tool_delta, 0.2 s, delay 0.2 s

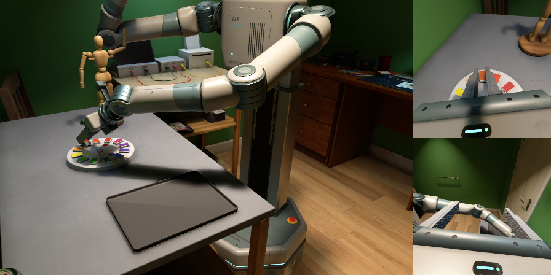R -113 -35 1096, 54 22 -81, -84 10 -53, 128. L -397 447 943, -66 63 40, 51 0 86, 19. Base. Camera 495, 1 42 91, 100 -1 0

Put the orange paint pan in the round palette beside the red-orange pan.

R500500500500500500500 L491500506500500500494 B500500500
